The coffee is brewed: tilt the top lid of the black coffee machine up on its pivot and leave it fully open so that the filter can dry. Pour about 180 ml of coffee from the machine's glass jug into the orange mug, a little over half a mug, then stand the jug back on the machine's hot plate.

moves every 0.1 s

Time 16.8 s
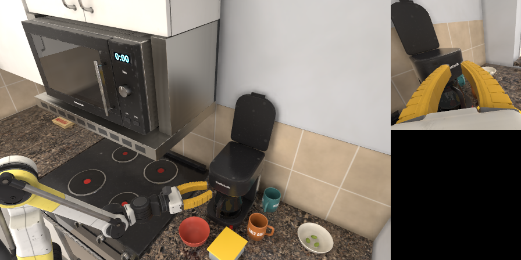C535 R512687419595497531531501405024e386615361

R497541504499522503500
R497541508499523504500
R498541510499524505497
R503539511499524506500
R507536511500524507500
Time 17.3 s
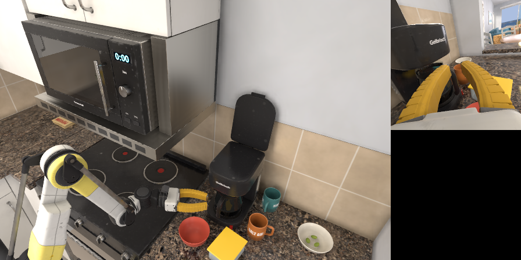C535 R511705422600502495495501400024e405624384

R511531511501524507500
R513525512501523506500
R512519511501520505500
R509514509501516504500
R506509506501511502500
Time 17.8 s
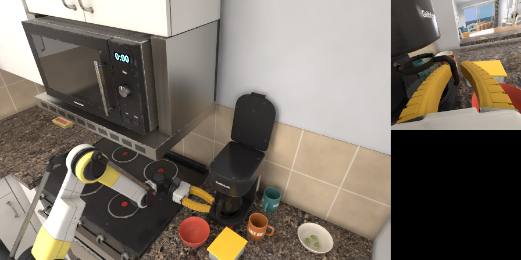C535 R517718427590511457457500410022e414636400

R503505504500506501500
R501502502500503501500
hold
hold
hold
R504501499499500501500
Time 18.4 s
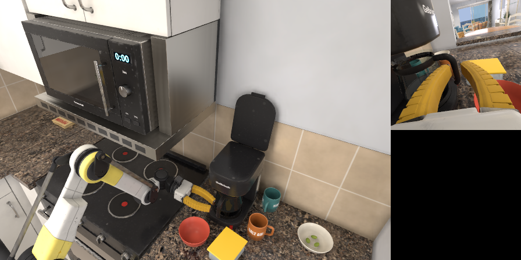C535 R517719427588512454453500412022e415638403

R507502499498499501500
R511504498497499502500
R512504498497499502500
R511503497
R510502496
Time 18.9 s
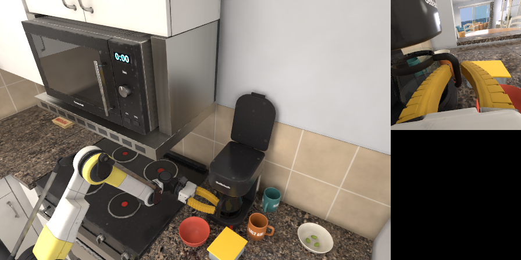C535 R522720426588513454454495411022e418639403

R509501496
R509501496
R509501495
R508501495
R507501497
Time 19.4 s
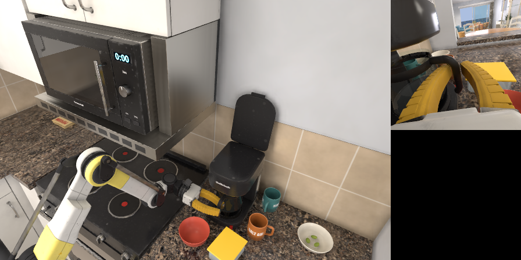C535 R527721424588513454454495411022e420640402

R505501498
hold
hold
R500500500500500500478
hold
hold
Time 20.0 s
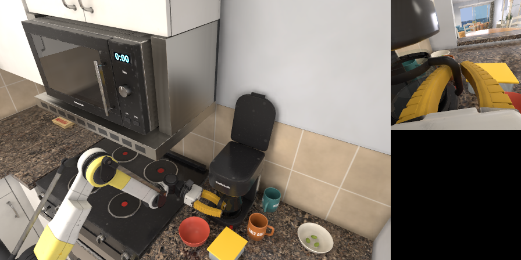C535 R528721423588513454454495411022e421640401

hold
hold
hold
hold
hold
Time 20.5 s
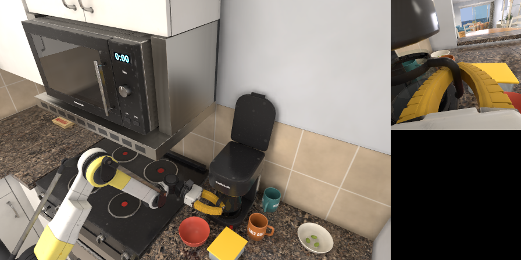C535 R528721423588513454454495411000e421640401

hold
R499498500502500499500
R500497500503500498500
R500496500504500497500
R500496500505500497500
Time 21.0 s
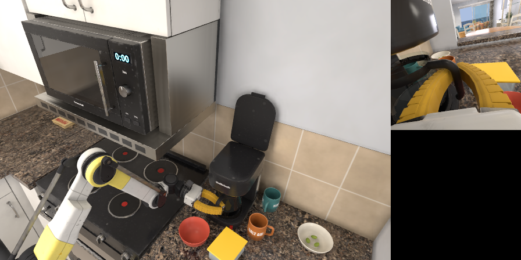C535 R528720423588512455454500411000e421640401

R499495500505500497500
R499495500504500498500
R500497500503499498500
hold
hold
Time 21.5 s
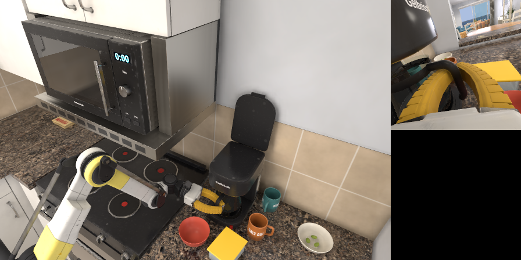C535 R528719423589511456455506411000e420639400

hold
R499500499
R499501498
R498503497
R498504497
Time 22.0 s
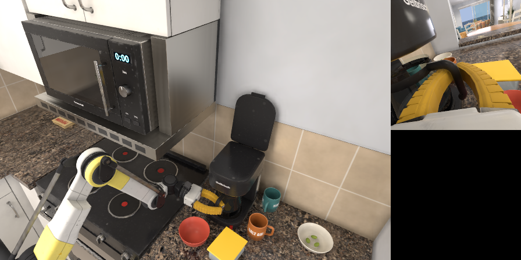C535 R528720423589511456455507411000e420640401

R498503498
R499502498501501500517
hold
hold
hold
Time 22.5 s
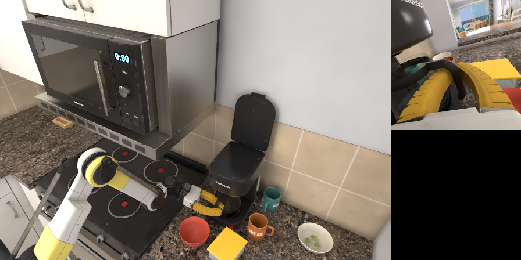C535 R528721422589511455454507411000e421640401

hold
hold
hold
R499500501
R497500503
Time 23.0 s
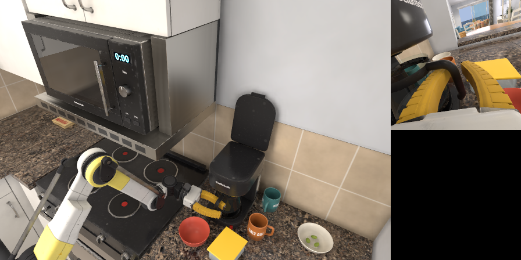C535 R527721422589511455454507411024e421640401

R493499504
R490499506
R488498507
R486498508
R486499508504501497500
